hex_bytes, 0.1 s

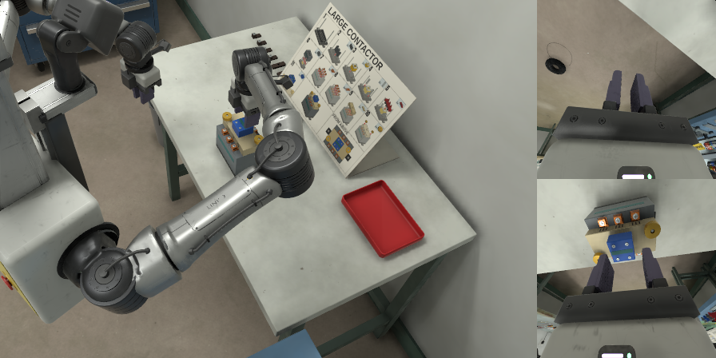R 35 1007 935, 0 100 0, 47 0 -88, 46. L -236 1013 990, 0 100 0, 74 0 -67, 18. Base. Camera 1188, 7 81 59, 100 -9 0

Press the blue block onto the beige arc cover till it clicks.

80393B7D480080080082C800800800800800800CF5800800800
